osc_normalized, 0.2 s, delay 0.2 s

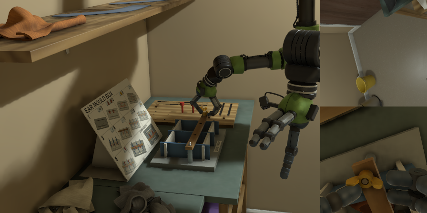R 424 -373 96, 3 -4 -100, -65 76 -5, 26, tips 0 -22 129, 12 21 130, -12 21 130. L 684 498 324, 66 30 -69, -63 -29 -72, 126, tips 0 75 145, 12 -74 147, -12 -74 147. Base. Camera 1128 1125 690, -30 -90 -31, -94 33 -5

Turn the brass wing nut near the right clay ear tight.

[0.008, -0.014, 0.002, 0.020, 0.016, 0.028, 0.73, 0.000, 0.014, -0.004, 0.000, -0.010, 0.001, 0.000, -0.010, 0.000, 0.000, 0.000, 0.000, 0.000, 0.000, 0.000, -1.00, 0.000, 0.000, 0.000, 0.000, 0.000, 0.000, 0.000, 0.000, 0.000, 0.000, 0.000, 0.000]
